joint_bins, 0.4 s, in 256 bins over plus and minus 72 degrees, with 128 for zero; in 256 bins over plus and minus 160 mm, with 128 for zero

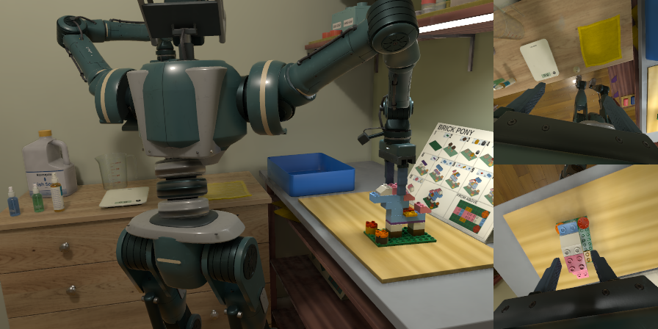R joints 41 129 -75 127 -81 53 -116, 174 -509 156, -1 -1 -100, 91 42 -1, 56. L joints -20 134 40 108 132 -88 41, 380 260 402, 0 0 -100, 0 -100 0, 110. Torso joints 447. Base. Camera -897 -471 465, 92 32 -23, 32 -95 -4

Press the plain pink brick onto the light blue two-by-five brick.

129 132 132 129 133 132 125 131 128 128 128 128 128 128 128 255 128 128 128 128
